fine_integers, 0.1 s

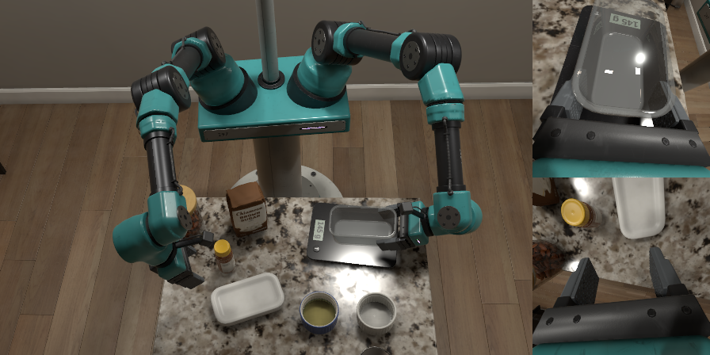R 775 -197 1081, -10 39 -91, 96 26 0, 66. L 644 260 969, -16 -87 -46, -98 18 1, 79. Camera 1433 33 2318, -58 -3 -81, 4 100 -7
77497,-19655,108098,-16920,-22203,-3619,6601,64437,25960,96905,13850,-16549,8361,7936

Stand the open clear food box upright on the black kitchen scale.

77514,-19644,108052,-16919,-22201,-3611,6601,64457,25970,96908,13880,-16578,8338,6973
